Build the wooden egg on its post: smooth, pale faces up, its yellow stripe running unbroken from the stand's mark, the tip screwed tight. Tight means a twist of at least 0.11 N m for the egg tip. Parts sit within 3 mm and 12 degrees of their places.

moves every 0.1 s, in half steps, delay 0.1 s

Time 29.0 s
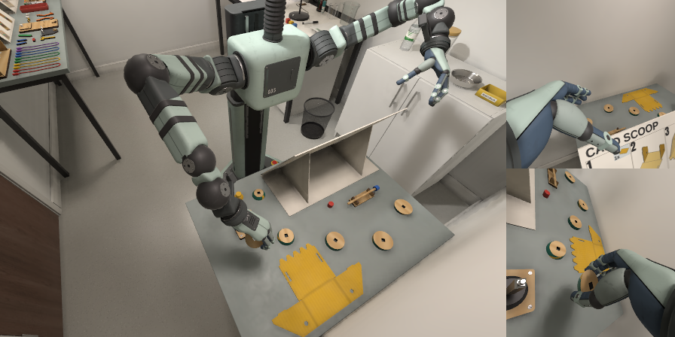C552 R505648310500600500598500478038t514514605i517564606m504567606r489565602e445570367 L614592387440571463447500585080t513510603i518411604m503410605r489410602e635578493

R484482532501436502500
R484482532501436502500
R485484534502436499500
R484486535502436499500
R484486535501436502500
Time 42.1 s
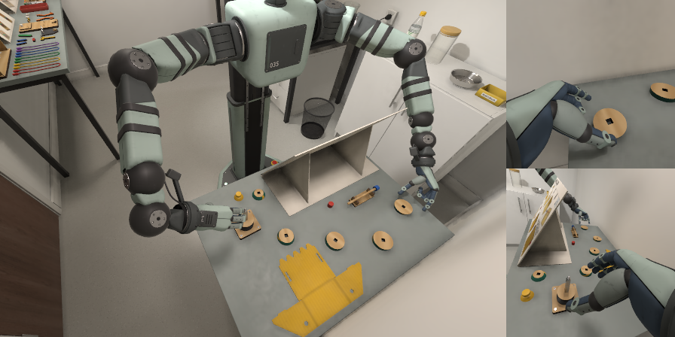C552 R486632317521580556595496470063t513501605i517577606m503577605r489577603e438567363 L637668347447572455435500576048t512502605i512420605m505463563r491466556e633592444

R484492489521536497500
R488494491515528498500
R494496497509514499500
hold
hold
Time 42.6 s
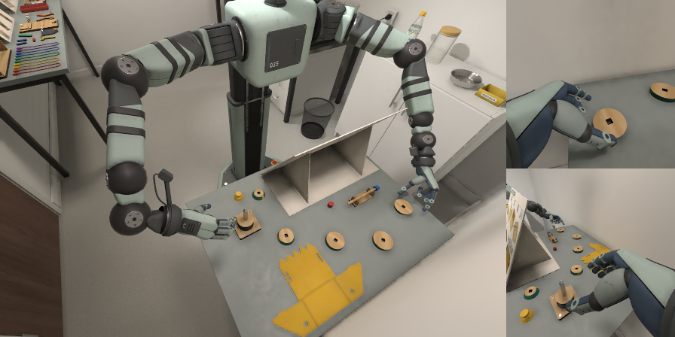C552 R483631314537571561585500448063t513501605i517577606m503577605r489577603e434571364 L636668347447572455435500576048t512502605i512420605m505463563r491466556e633592444

hold
hold
hold
R503498505
hold
hold
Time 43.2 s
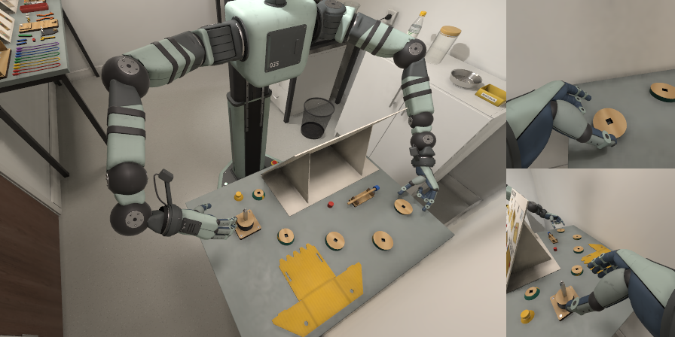C552 R483631314536571561586500448063t513501605i517577606m503577605r489577603e434570365 L637668347447572455435500576048t512502605i512420605m505463563r491466556e633592444

hold
L489512502
L479528501
R500498504 L476534495501500502500
L481528491
L489514493
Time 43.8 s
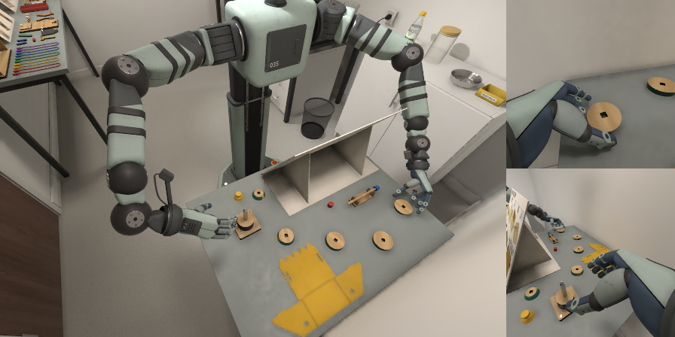C552 R483631315536571561586500448063t513501605i517577606m503577605r489577603e434570365 L633674346447572455435500576048t512502605i512420605m505463563r491466556e631596441

L495504499
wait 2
Lt500499500i500501500
Lt500496500i500505500
hold
Lt500496500i500504500
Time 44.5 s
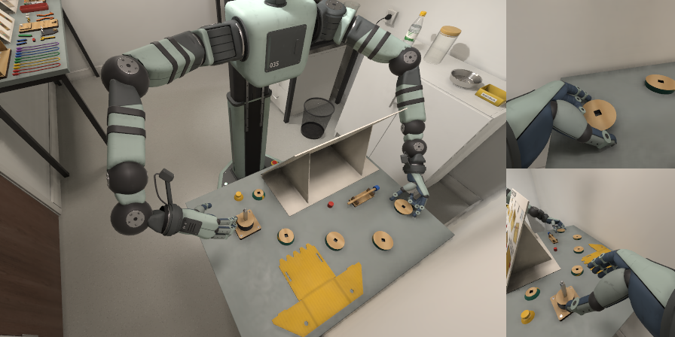C552 R483631315536571561586500448063t513501605i517577606m503577605r489577603e434570365 L632675345447572455435499576044t513500605i512423605m505463563r491466556e631597441

Lt500497500i500505500
Lt500497500
Lt500497500i500505500
Lt500497500i500505500
Lt500500499i500501500
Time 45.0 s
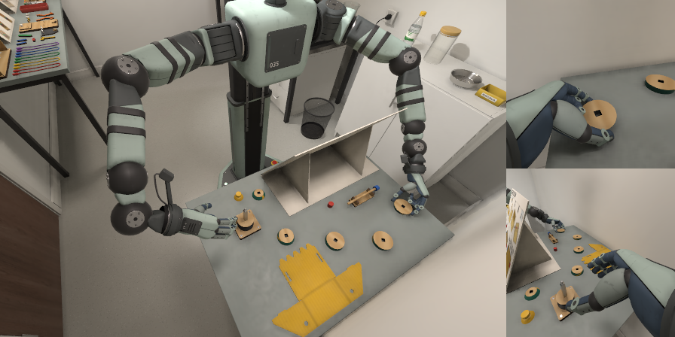C552 R483631315536571561586500448063t513501605i517577606m503577605r489577603e434570365 L632675345447572455435499576037t512496605i512429605m505463563r491466556e631597441

Lt500498500i500503500m500500499r500500499
Lt501492500i501507499m500500497r500500498
Li501508500r500500497
Lt501490500i501509499m500500497
L500494504m500500497r500500498
